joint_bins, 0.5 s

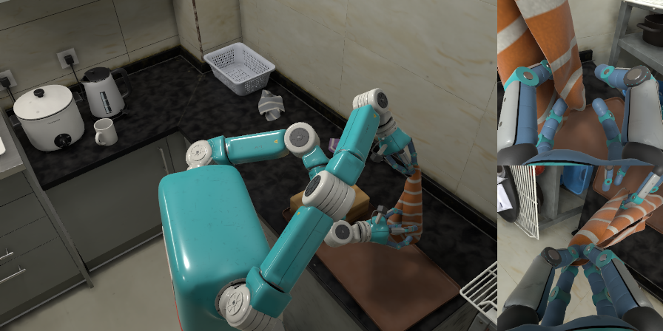R joints 139 12 -108 37 106 -103 -40, 571 -53 389, 40 -48 -78, 25 88 -41, 0, tips 0 -6 124, 4 0 124, 0 7 126, -6 0 127. L joints 117 9 -102 89 -151 84 76, 565 -106 204, 98 -8 -17, 6 -71 70, 47, tips 0 30 123, 31 0 123, 0 -30 123, -30 0 123. Torso joints 299. Base. Camera -28 -786 1259, 15 71 -69, 96 -27 -7

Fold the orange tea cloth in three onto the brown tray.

128 128 128 128 128 128 128 0 128 128 128 128 128 128 128 128 128 128 128 128 128 130 127 130 127 128 129 55 128 122 128 123 128 128 128 134 128 133 128 128 128 128 128 128
